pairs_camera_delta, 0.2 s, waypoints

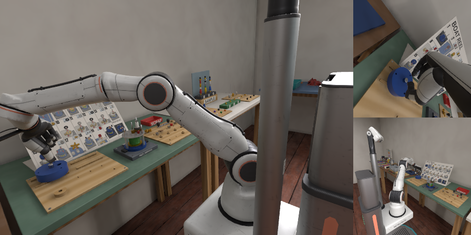R -506 169 768, 27 81 52, -73 -18 66, 10, tips 24 44 154, 25 89 157, 9 62 105, -14 57 94, -30 55 84. Base. Camera 426, -8 -95 -30

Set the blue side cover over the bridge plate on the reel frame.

position x=-2 y=+2 z=+1 rotation rx=-0.6 ry=-0.6 rz=+0.5 grip=+1 thumb thumb_x=+0 thumb_y=+0 thumb_z=+0 index index_x=-1 index_y=+1 index_z=+0 middle middle_x=+0 middle_y=+0 middle_z=-1 ring ring_x=+0 ring_y=+0 ring_z=+0 little little_x=+0 little_y=+1 little_z=+0 | base forward=+0 left=+0 turn_left=+0.0
